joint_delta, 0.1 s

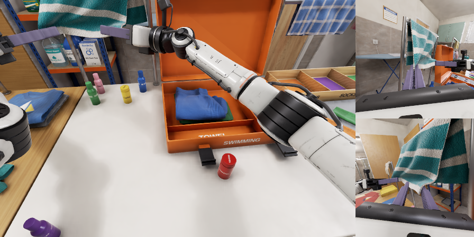R joints 79 1 -59 45 -62 24 -38, 738 154 1039, 53 84 0, 80 -51 -31, 40. L joints 81 2 71 56 22 -99 116, 726 321 1043, 71 -70 3, -69 -68 26, 3. Torso joints 203. Base. Head -5 42. Camera 153 -7 1179, 74 -7 -67, -9 -100 0

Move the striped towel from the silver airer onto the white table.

R501503495505498497508508 L500499500501500500500497 B500500500
